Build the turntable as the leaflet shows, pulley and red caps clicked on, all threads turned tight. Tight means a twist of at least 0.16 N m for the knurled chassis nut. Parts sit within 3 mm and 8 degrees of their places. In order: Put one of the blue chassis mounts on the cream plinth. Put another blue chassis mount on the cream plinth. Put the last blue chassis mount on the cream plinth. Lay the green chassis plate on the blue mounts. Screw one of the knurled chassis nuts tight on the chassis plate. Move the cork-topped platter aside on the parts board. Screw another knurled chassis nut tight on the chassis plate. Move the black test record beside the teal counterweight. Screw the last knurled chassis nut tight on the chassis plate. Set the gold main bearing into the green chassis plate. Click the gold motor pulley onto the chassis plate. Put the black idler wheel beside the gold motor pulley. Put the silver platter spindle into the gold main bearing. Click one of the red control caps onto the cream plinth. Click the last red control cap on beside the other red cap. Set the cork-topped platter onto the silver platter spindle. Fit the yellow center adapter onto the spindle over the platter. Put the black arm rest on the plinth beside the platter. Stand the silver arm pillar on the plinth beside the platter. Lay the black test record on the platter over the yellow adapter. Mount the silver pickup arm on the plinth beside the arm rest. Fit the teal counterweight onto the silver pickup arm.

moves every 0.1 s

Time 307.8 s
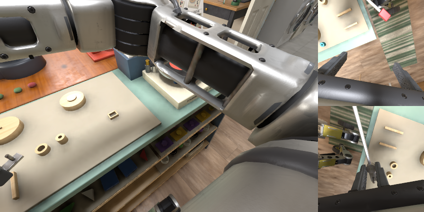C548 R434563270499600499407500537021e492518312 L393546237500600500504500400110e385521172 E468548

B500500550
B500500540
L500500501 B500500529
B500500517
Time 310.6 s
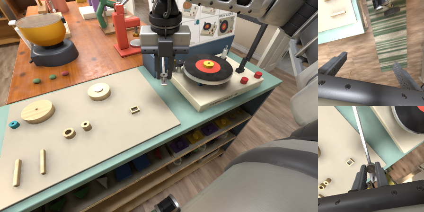C548 R506562338500600500600500492021e577520330 L393546237500600500504500400110e385521172 E468548

R538499537501543500500
R539499536501543499500
R539499536500543499500
R538500536500543499500
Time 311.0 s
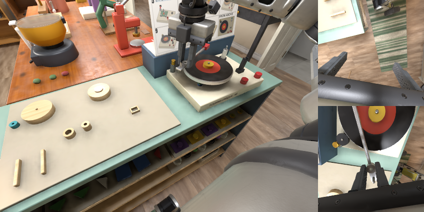C548 R524562354501600500573499432021e587521325 L393546237500600500504500400110e385521172 E468548

R538500536500543500500
R538499536501543500500
R538499536501542499500
R538499536500542499500
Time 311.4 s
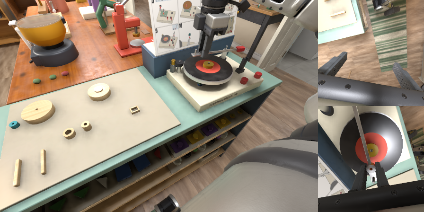C548 R541562370501600499516499401021e591523322 L393546237500600500504500400110e385521172 E468548

R538499536500543500500
R538500537501543499500e494495504
R537500537501543499500
R537499536501542499500
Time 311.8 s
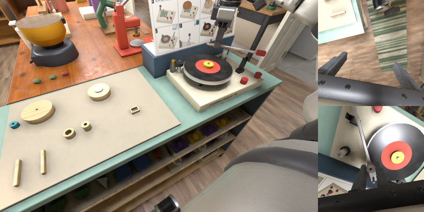C548 R558562387500600499451499413021e589521324 L393546237499600500504500400110e385521172 E468548

R535499534500540499500
R532500532501537499500
R522502523501526499500
R512504513501514499500
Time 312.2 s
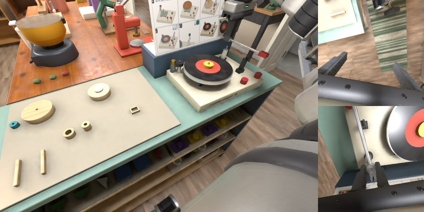C548 R571562399500600498414499450021e579520329 L393546237499600500504500400110e385521172 E468548

R504503506501505500500
R500501501500501500500
R499500500
hold
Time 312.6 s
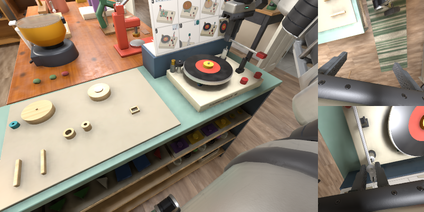C548 R572563401500600499411499454021e577520330 L393546237500600500504500400110e385521172 E468548

hold
R499507498
R499513497
R500514498
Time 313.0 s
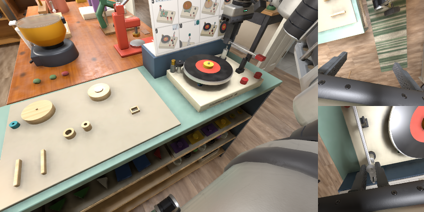C548 R572566400500600499411500454021e579521329 L393546237500600500504500400110e385521172 E468548

R500512499
R500506499
hold
R500500500
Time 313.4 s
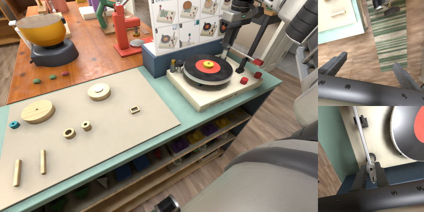C548 R572569400500600499411499454021e580523329 L393546237500600500504500400110e385521172 E468548

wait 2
R500503500
R500505500
R500506500
R500506500500500500510
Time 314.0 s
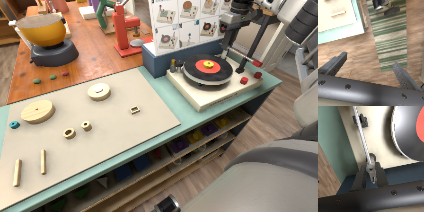C548 R572571400500600499411499454021e580523329 L393546237500600500504500400110e385521172 E468548

R500504500500500500508
hold
hold
hold
hold
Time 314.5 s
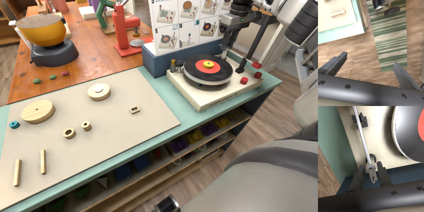C548 R572572400500600499411499454029e580524329 L393546237500600500504500400110e385521172 E468548

R500492500
R498484498500498500500
R486483487499486499500
R473486476498472498503
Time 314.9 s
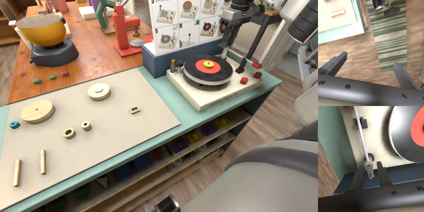C548 R570567397501600498416500446029e582522328 L393546237500600500504500400110e385521172 E468548

R463491468498463498500
R458496463498458498500
R456499461498456497500
R456499462498456497500e503498498
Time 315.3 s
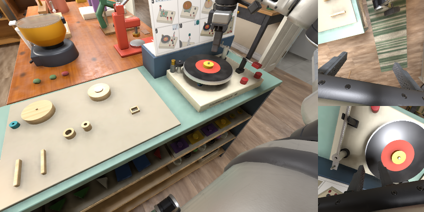C548 R552564382506600498462501407032e588523324 L393546237500600500504500400110e385521172 E468548

R455500465498456497500e496495502
R453501468498456497500
R450502472499456497500
R449502475501456497500
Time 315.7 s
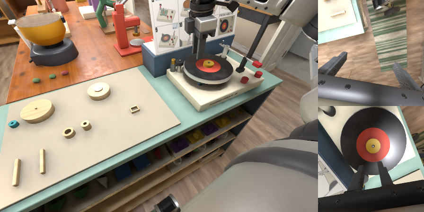C548 R532564368511599503528500404032e584521326 L393545237499600500504500400110e385521172 E468548

R447503480501457497500
R445504484501457497500
R443506489502457498500
R441507493503457499500
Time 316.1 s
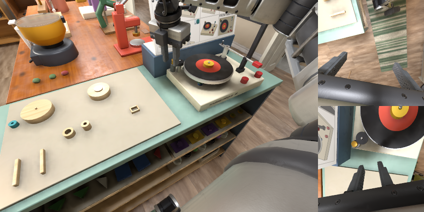C548 R508566361511599514581499442032e571520333 L393545237499600500504500400110e385521172 E468548

R440507496503457499500
R439508498504458499500e459498508
R439508500504459500500e460497505
R439507500503461501500e459502503
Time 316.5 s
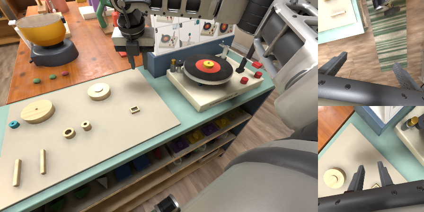C548 R481569360501597522600499503032e552519336 L393546237499600500504500400110e385521172 E468548

R442506500503466501500e459505501
R447505499503472502500e464503498
R460503500502482502500
R475502501501491501500
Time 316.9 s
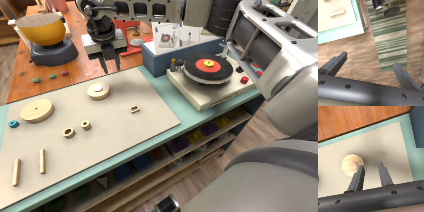C548 R458571359490597524590499544032e536520336 L393545237500600500504500400110e385521172 E468548

R489500501501496501500
hold
hold
hold
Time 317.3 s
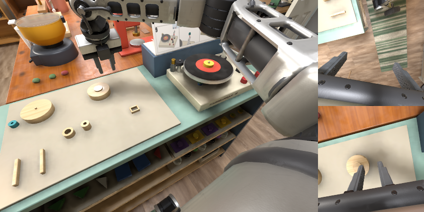C548 R455571359488596524588499547032e533521335 L393545237499600500504500400110e385521172 E468548

hold
hold
R500500501
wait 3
B500500504
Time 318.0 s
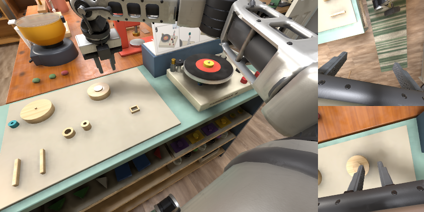C548 R455571359488596524588499547032e533521335 L393545237500600500504500400110e385521172 E468548

B500500517
B500500535
R499500499 B500500551
L500500499 B500500559
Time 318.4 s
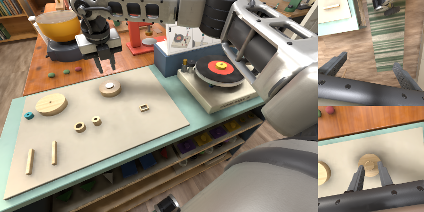C548 R455571359488596524588500547032e533521335 L393545237499600500504500400110e385521172 E468548

R499500499 L500500499 B500500560
L500500499 B500500554
B500500542
R501500501 B500500525
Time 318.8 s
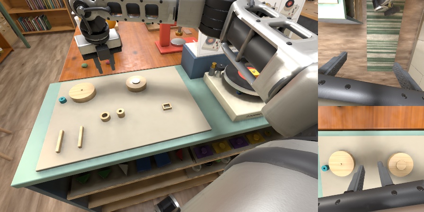C548 R455571359488596524588499547032e533521335 L393545237500600500504500400110e385521172 E468548

L500500501
R502500501 L500500502
hold
hold
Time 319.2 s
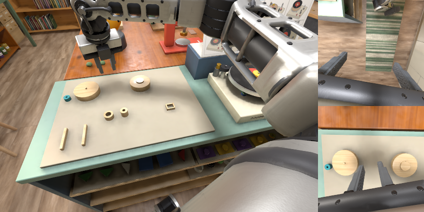C548 R456571359488596524588499547032e534521335 L393545237499600500504500400110e385521172 E468548

hold
R493502498500495500500
R484504495501487501500
R470508490502477501500
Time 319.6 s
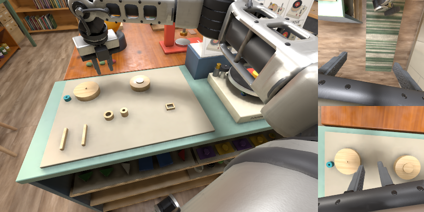C548 R452572358485596523584500555032e532521335 L393545237500600500504500400110e385521172 E468548

R458510486502468502500
R450512483502461503500
R447513482502459503500
R448512482502460503500
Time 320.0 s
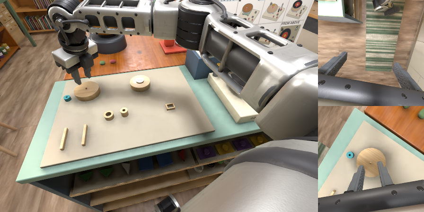C548 R432577351472595514543500590032e518526331 L393545237499600500504500400110e385521172 E468548

R454512484501464503500
R469512489500475503500
R484510494500487502500
R494506498
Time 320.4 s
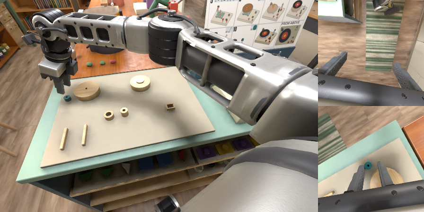C548 R418582346466594502505500600032e506531325 L393545237499600500504500400110e385521172 E468548

R498502500
hold
hold
R499507496
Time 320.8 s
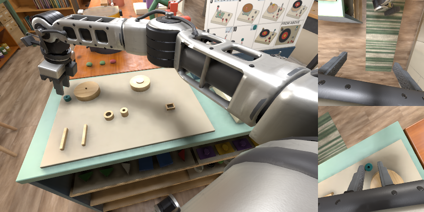C548 R417583346465594502505500600032e505531324 L393545237499600500504500400110e385521172 E468548

R499515493
R499519494
R500517497
R500510499
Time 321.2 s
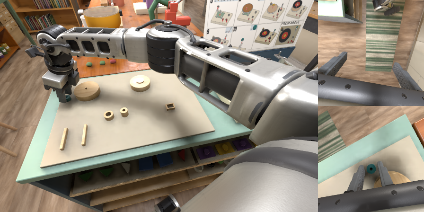C548 R417591344465594502505500600032e505535324 L393545237500600500504500400110e385521172 E468548

R500503500
hold
R500500500500499500468
hold
